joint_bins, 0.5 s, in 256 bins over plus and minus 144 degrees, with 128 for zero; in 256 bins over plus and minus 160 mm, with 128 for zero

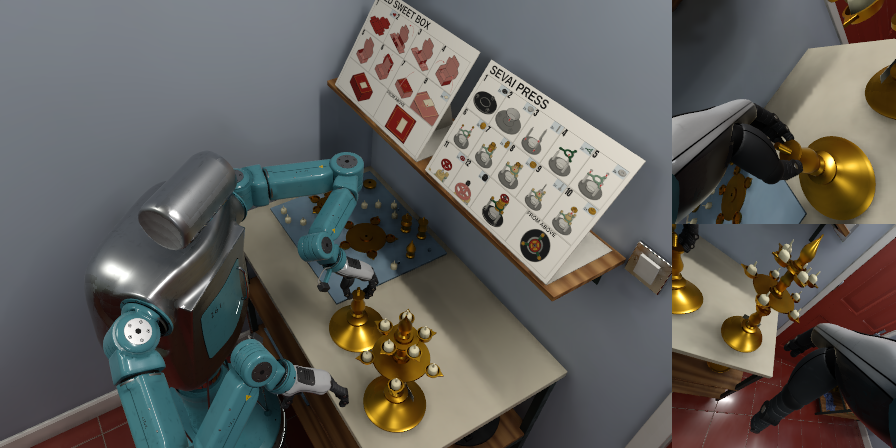R joints 67 45 -30 129 65 -102 34, 462 -194 248, 0 0 -100, 90 43 0, 96, tips 15 -12 123, 21 106 124, 4 106 125. L joints 99 39 -90 132 56 -111 118, 450 171 161, 0 1 -100, -85 -52 -1, 28, tips 16 -24 124, 24 -67 126, 6 -68 125. Torso joints 246. Base. Camera 697 -719 1347, -23 67 -71, 95 32 -1

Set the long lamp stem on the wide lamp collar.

128 128 128 128 128 128 128 255 128 128 128 128 128 128 128 128 128 128 128 128 128 127 128 128 35 128 128 128 128 128 128 128 128 128 128 128 128 128
